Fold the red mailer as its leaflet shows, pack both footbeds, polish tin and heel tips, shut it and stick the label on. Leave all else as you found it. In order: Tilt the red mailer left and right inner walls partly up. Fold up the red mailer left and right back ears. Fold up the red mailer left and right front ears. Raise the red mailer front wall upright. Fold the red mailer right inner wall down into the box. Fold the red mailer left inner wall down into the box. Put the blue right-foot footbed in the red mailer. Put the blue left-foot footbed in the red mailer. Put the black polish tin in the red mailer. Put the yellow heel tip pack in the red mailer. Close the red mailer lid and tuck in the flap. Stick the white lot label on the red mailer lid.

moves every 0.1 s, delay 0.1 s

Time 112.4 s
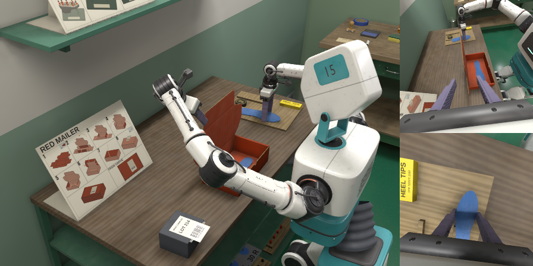C534 R579778700500600500454500411061e645707663 L493702572534577555585500447062e508685481

R500475500
R499462500
R500454500
R500451500
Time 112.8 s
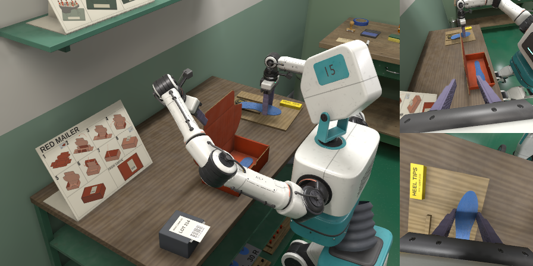C534 R579766700499600500454500411061e644704663 L493702573534577555585500447062e508685481

R500458499
R500470499
R500484500e496490496
hold
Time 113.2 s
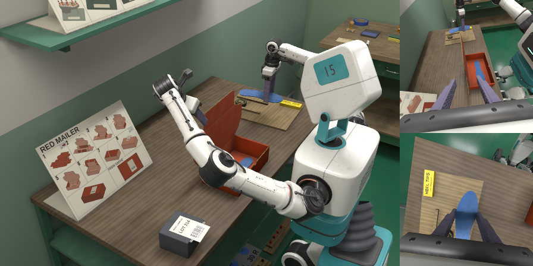C534 R579750700499600500454500411061e642699661 L493702573534577555585500447062e508685481

hold
hold
hold
hold
R502499498500496500500
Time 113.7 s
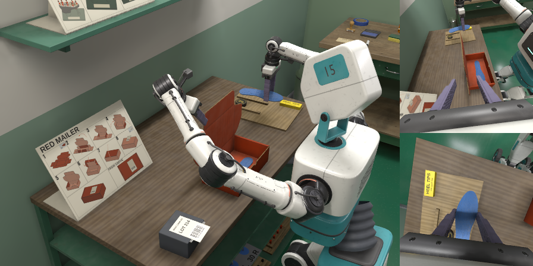C534 R579749700499600500454500411061e641697660 L493702573534577555585500447062e508685481

R504498495500491500500
R506496491500484500500
R509494487500478500500
R510493484500474500500
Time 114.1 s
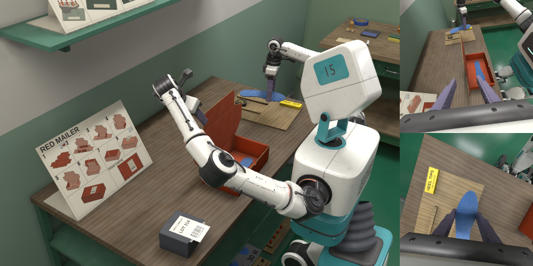C534 R581748697499600500471500404061e644697660 L493702573534577555585500447062e508685481

R511493484500472500500
R511493484500472500500
R511493484500472500500
R511493483499472499500
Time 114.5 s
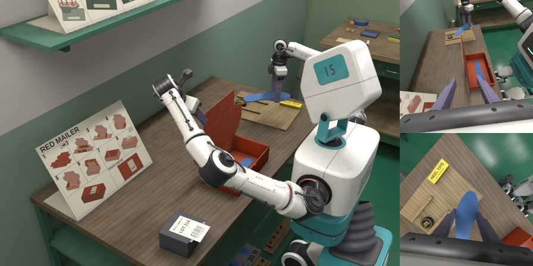C534 R585745690499600501512501401061e651699660 L493702573534577555585500447062e508685481

R510493483499473499500
R508493480500473500500e511500498
R504494476500473500500e509499498
R496495467500475500500e502498499
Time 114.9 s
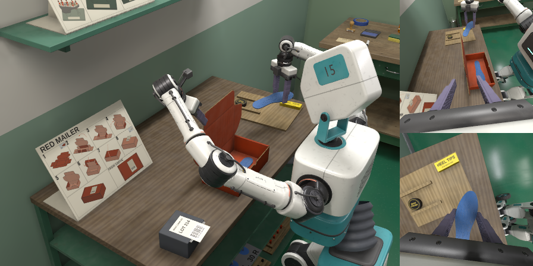C534 R589742682499600500552501414061e656700660 L493702573534577555585500447062e508685481

R486496458500478500500e495494499
R480498453500482500500e489489498
R477499453499486500500
R475500454499489500500
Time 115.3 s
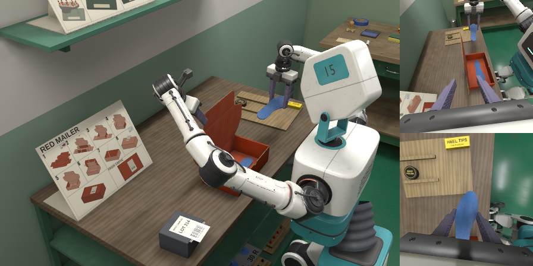C534 R583741664499600501576501435061e655697659 L493702573534577555585500447062e508685481

R474501454499491500500
R473501455499493500500
R472502456499495500500e470484493
R470503457e468482490
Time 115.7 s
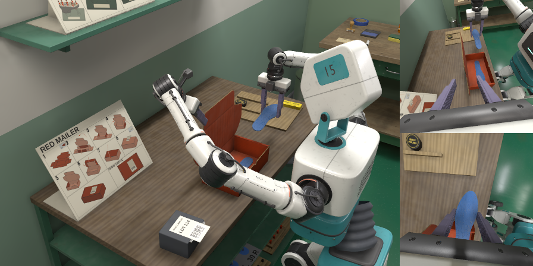C534 R571741644500600500584500445061e645692658 L493702573534577555585500447062e508685481

R470503457
R470503458
R470504458
R470504458e463488482
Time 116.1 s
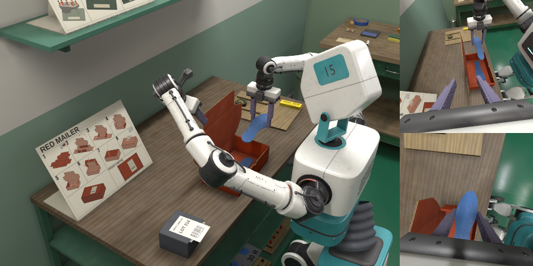C534 R558742626500600500584500446061e630685653 L493702573534577555585500447062e508685481

R470506458e464489480
R472514462e465495482
R476526467e469503486
R484538479e477510494
